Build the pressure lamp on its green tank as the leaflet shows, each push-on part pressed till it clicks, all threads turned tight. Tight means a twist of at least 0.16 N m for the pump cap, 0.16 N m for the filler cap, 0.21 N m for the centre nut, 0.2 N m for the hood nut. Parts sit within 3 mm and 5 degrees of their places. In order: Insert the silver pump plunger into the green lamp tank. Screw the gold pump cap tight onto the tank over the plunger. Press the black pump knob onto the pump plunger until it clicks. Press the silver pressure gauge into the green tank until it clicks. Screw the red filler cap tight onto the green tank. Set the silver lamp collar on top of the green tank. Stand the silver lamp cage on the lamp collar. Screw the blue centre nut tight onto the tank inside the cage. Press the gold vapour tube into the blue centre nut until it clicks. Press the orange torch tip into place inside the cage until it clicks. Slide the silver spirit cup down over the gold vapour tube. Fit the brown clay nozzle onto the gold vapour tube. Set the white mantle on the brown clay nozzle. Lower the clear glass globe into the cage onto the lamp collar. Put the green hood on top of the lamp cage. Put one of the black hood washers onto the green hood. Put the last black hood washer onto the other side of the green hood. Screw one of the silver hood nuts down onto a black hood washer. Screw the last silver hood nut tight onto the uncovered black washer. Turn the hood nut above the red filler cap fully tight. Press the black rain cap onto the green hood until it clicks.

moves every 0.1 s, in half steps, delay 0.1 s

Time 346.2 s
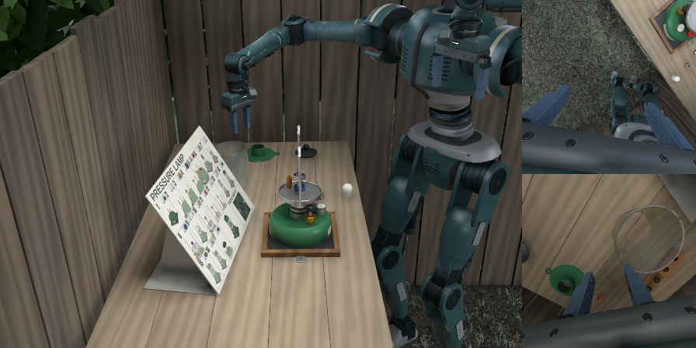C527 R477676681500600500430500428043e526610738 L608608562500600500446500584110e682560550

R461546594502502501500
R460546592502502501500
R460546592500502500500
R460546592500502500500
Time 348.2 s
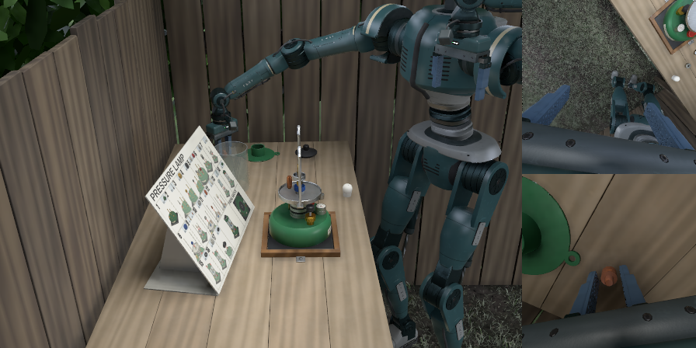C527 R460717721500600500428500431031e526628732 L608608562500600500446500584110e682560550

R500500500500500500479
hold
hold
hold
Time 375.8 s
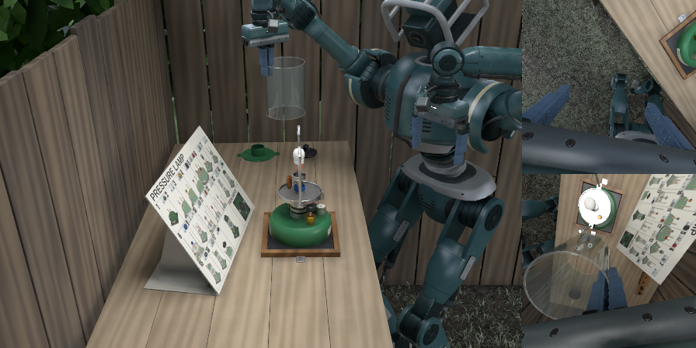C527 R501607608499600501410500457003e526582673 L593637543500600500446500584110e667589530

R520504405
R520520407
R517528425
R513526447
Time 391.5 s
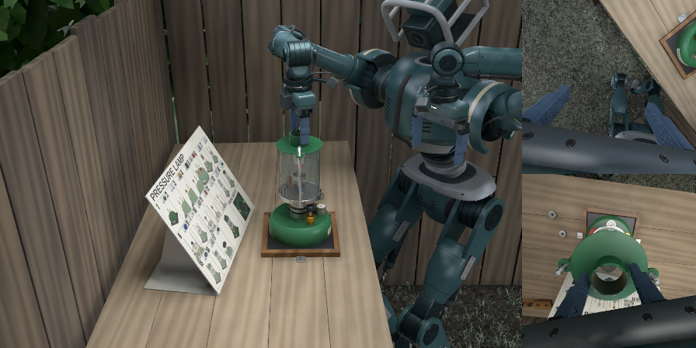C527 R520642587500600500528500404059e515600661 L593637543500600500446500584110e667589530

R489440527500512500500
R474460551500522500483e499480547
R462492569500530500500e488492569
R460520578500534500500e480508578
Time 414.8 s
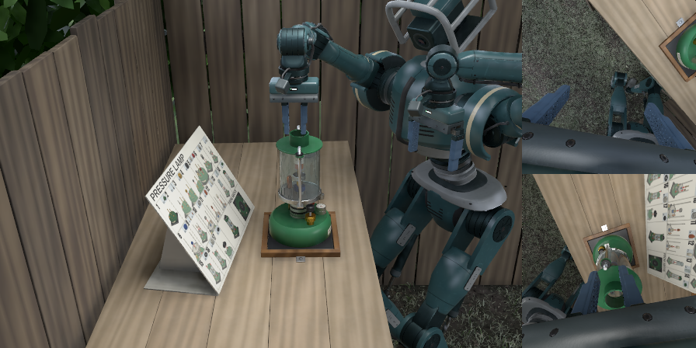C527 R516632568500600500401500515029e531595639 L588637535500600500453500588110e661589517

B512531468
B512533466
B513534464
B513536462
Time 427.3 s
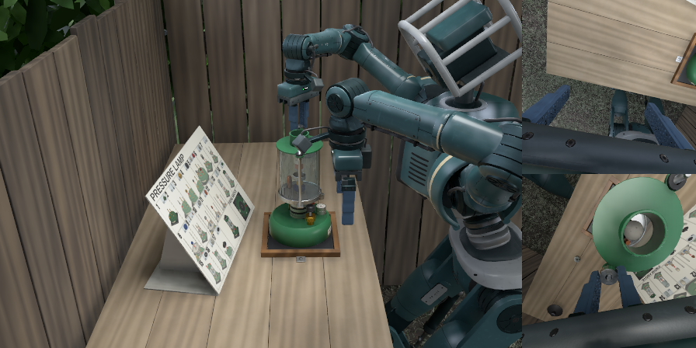C527 R520644604499600500421500439025e562603665 L535637488500600500506500600110e588589435

R500500500500604500500e509482494
R500500500500606500500
R500500500500606500500
R500500500500606500500e510478493
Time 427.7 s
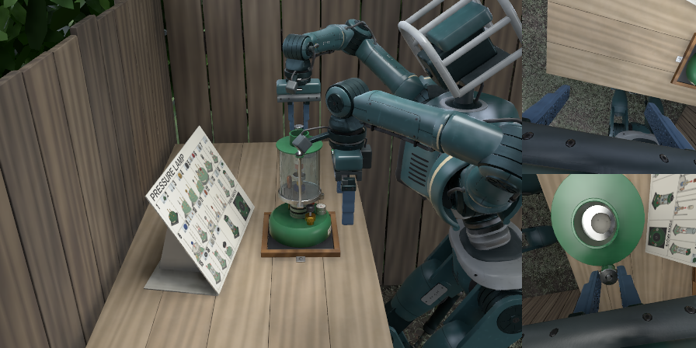C527 R520644604499600500401499512025e564600664 L535637488500600500506500600110e588589435

R500500500500606500500
R500500500500606500500
R500502500500604500500e512478491
R498502499500604500500
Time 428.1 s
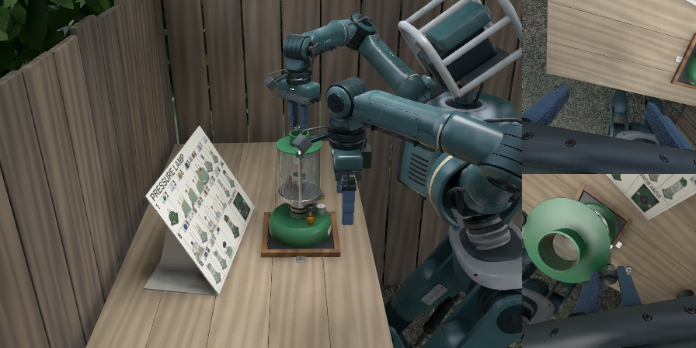C527 R520645604499600501439499579025e567596663 L535637488500600500506500600110e588589435

R498502499500606500500
R498502499498606499500e513476490
R498502499498606499500
R498502499500606500500
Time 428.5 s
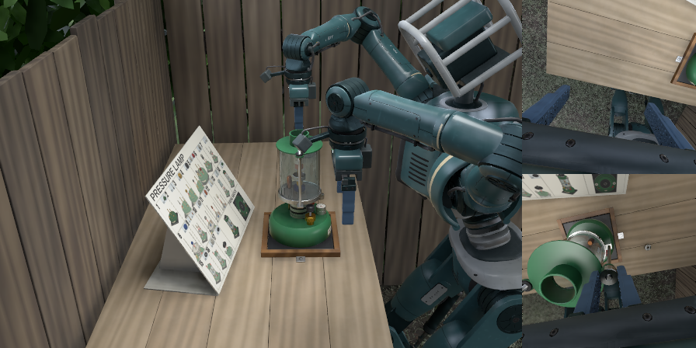C527 R520645604500600500513500599025e569590661 L535637488500600500506500600110e588589435

R498502499500606500500e505492494
R498502499500606500500
R500502500500606500500e500500500
R500502500500592500510
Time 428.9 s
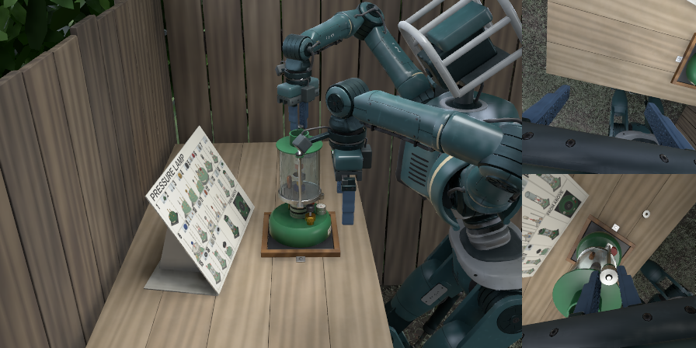C527 R520645604499600501579500561025e571587659 L535637488500600500506500600110e588589435

R500502500500516500505
R500500500500434500500
R500500500500396500500
R499500502500390500500
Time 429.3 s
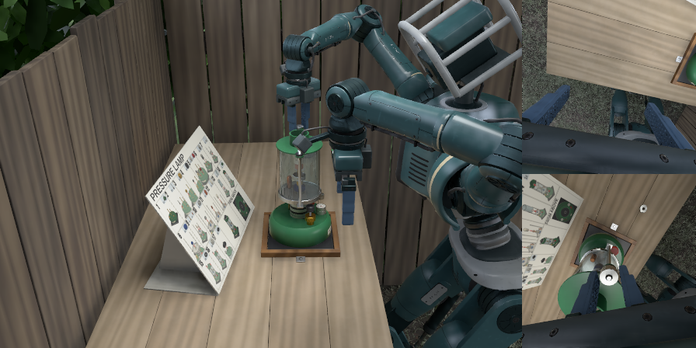C527 R520645604499600501576500565030e570589661 L535637488500600500506500600110e588589435

R500500500500388500500
R500500500500388500500e488520506
R500500500500390500500
R500500500500390500500
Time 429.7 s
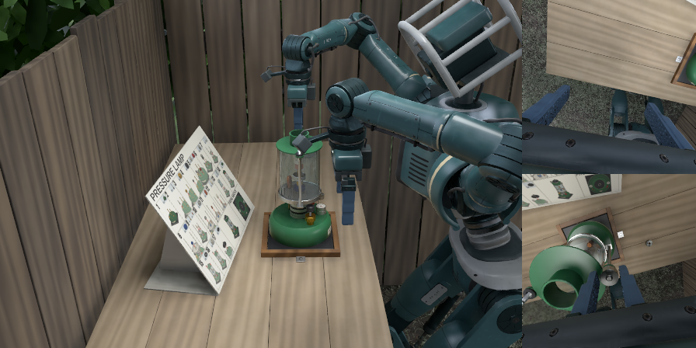C527 R520645604500600501503499600030e567595663 L535638488500600500506500600110e588589435

R500500500500388500500e488520506
R500500500500388500500
R500500500500388500500
R500502500500388500500e492516504
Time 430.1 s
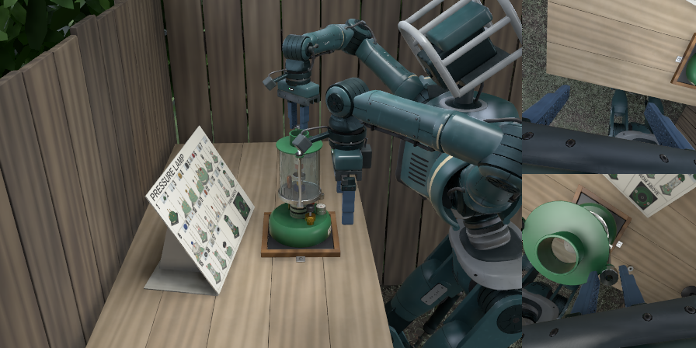C527 R520645604500600501428499570030e564599664 L535637488500600500506500600110e588589435

R500502500500388500500
R500500500500390500500
R500500500500388500500e490518503
R499500502500388500500
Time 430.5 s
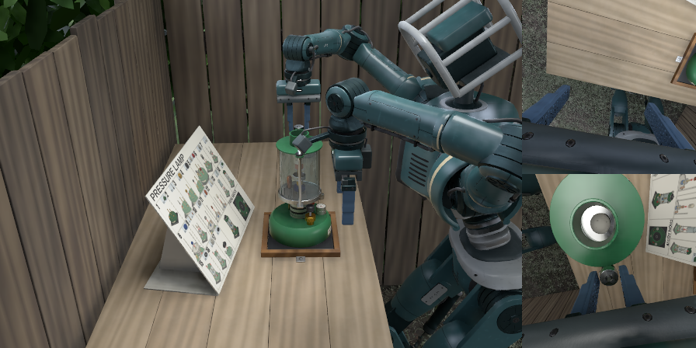C527 R520645604499600501401499483030e562604665 L535637488500600500506500600110e588589435

R500500500500388500500
R500500500500388500500e492514501
R500500500500388500500
R500500500500390500500
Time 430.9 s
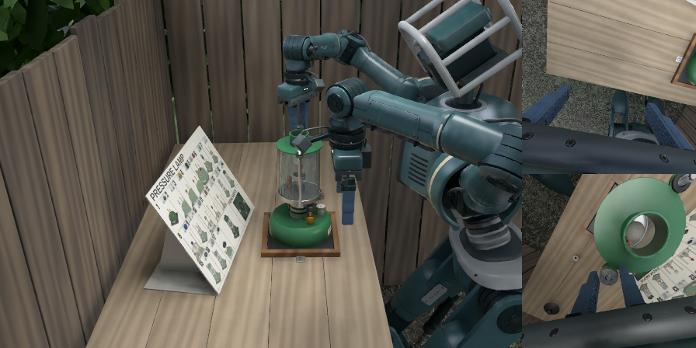C527 R520645604499600501438500422030e560607666 L535637488500600500506500600110e588589435

R500502500501390498500e492514501
R500500500501388498500
R500500500500388500500
R500500500500404500491e494512501
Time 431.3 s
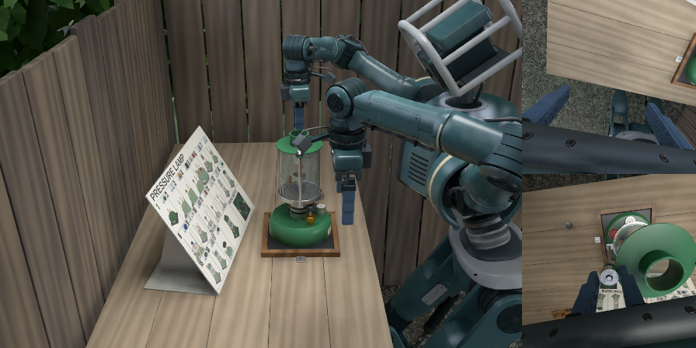C527 R520645604500600501516501401030e558610666 L535637488500600500506500600110e588589435

R500500500500482500500
R501500498500564500500
R500500500500604500500e510484500
R500500500500612500500
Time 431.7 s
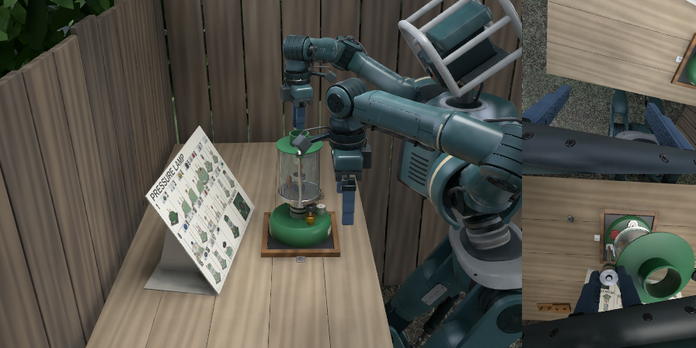C527 R520645604499600500512501401025e558611666 L535637488500600500506500600110e588589435

R500500500500614500500
R500500500500612500500e510482500
R500500500500610500500
R500500500500612500500
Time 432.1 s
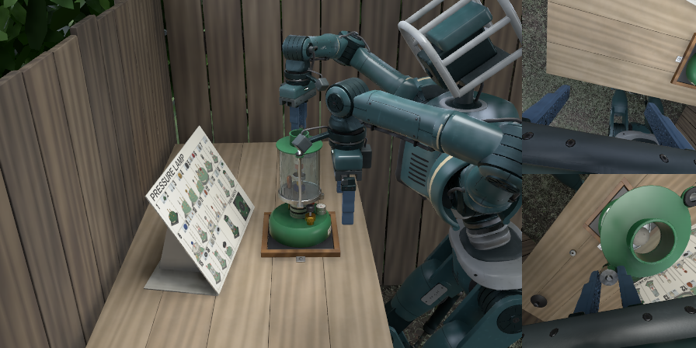C527 R520645604499600501427500432025e560607666 L535637488500600500506500600110e588589435

R500500500500612500500e510482497
R500500500500612500500
R500500500500612500500
R500500500500610500500e510480497
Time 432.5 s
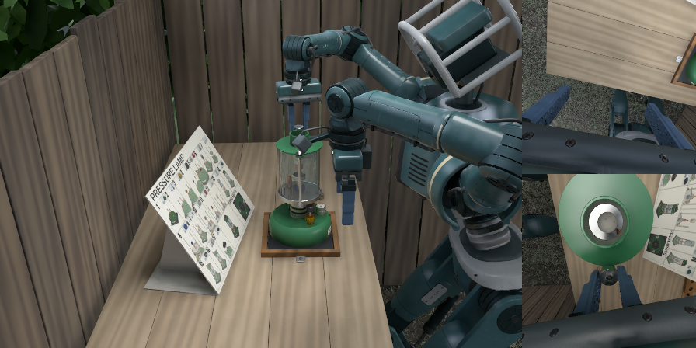C527 R520645604499600500400499498025e562604665 L535637488500600500506500600110e588589435

R500500500500610500500
R500500500500612500500
R500500500501612498500e510478493
R500500500500612500500
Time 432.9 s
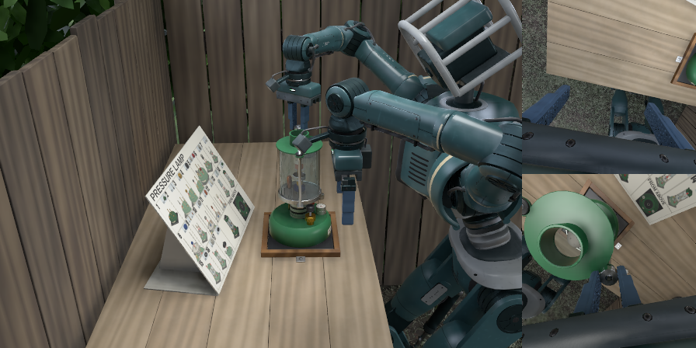C527 R520645604500600501439499579025e565599664 L535637488500600500506500600110e588589435

R500500500500612500500
R500500500500610500500e510480493
R498500499500612500500
R498500499500612500500e513474490
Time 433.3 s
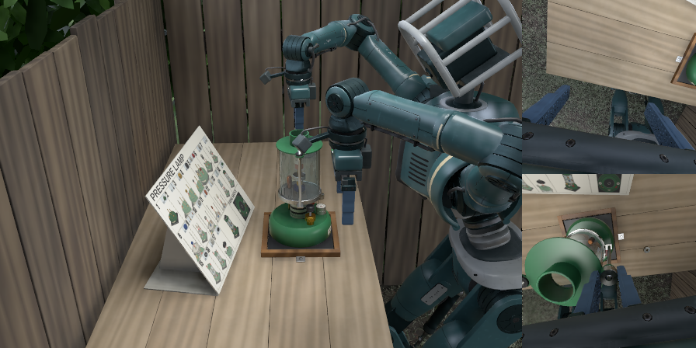C527 R520645604499600500507500600025e566596664 L535637488500600500506500600110e588589435

R500500500500610500500
R500500500500612500500
R500500500500612500500e513476487
R498500499500604500500
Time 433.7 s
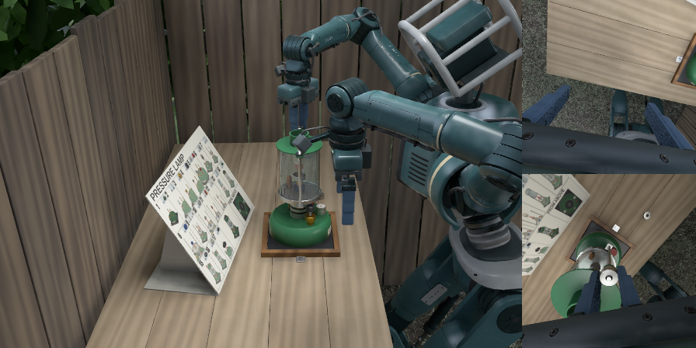C527 R520645604499600501578500562025e569591662 L535637488500600500506500600110e588589435

R498500499500566500500
hold
hold
R500500500500500500500
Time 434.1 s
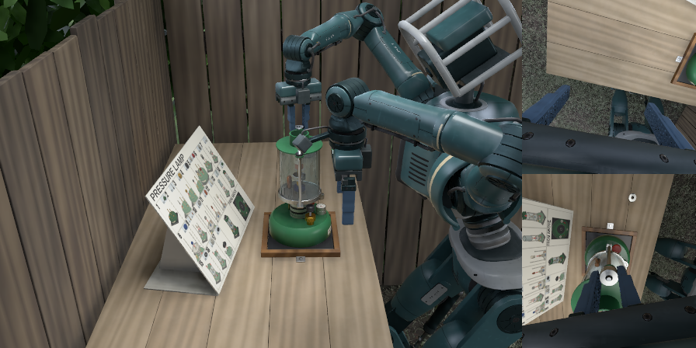C527 R520645604499600501596500527025e571588660 L535637488500600500506500600110e588589435

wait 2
R498500499500452500510
R498500499500406500505e488520509
R500500500500390500500
R502500501500390500500
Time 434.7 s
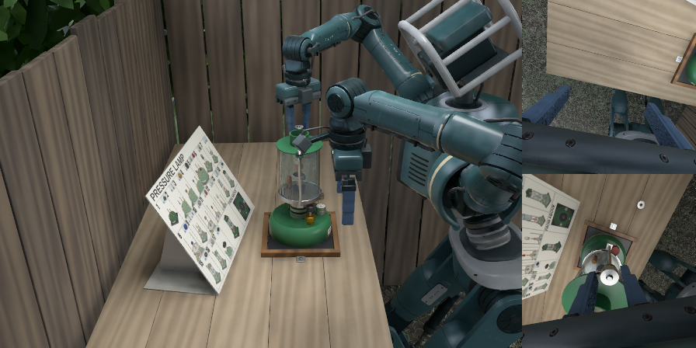C527 R520645604499600501582500557034e570590661 L535637488500600500506500600110e588589435

R502500501500388500500e487522510
R499500502500388500500
R500500500500390500500
R500502500500390500500e490520507
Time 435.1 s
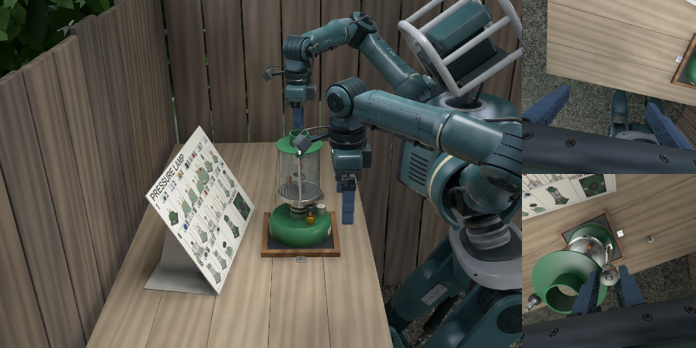C527 R520645604500600500503500600030e566596664 L535637488500600500506500600110e588589435

R500500500500388500500
R500500500500388500500
R500500500500388500500e492516504
R500500500500388500500
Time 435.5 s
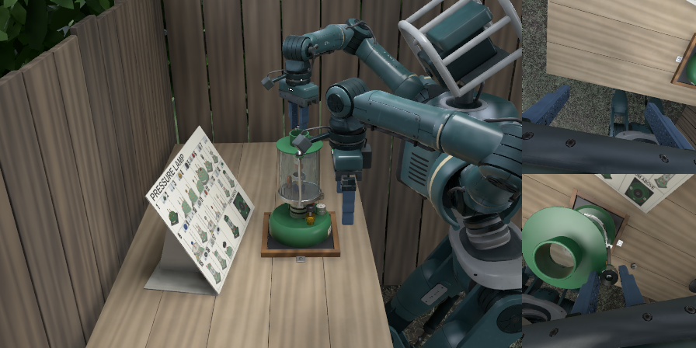C527 R520645604500600501436499577030e564600664 L535637488500600500506500600110e588589435

R500500500500388500500
R500500500500388500500
R500500500500388500500e494516505
R500500500500388500500
